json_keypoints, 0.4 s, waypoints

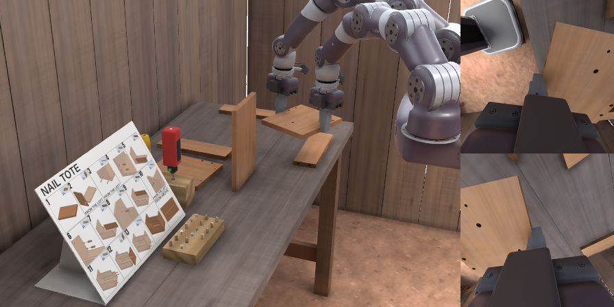R 555 -277 910, 4 -1 -100, 90 -42 4, 0. L 387 -199 909, -3 2 -100, 90 -43 -3, 0. Base. Camera 14 1601 1663, 32 -85 -42, -93 -36 0
{"right": {"points": [550.5, -275.7, 1030.2, 545.8, -272.5, 909.9, 563.9, -281.0, 910.6]}, "left": {"points": [390.1, -200.4, 1029.3, 395.9, -202.9, 909.1, 377.9, -194.4, 909.7]}, "base": [0.0, 0.0, 0.000]}

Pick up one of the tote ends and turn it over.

{"right": {"points": [544.8, -274.2, 1027.6, 536.1, -269.5, 907.6, 554.2, -278.1, 907.6]}, "left": {"points": [394.8, -203.4, 1034.3, 404.2, -208.4, 914.4, 386.1, -199.8, 914.3]}, "base": [-7.0, 5.3, 0.000]}
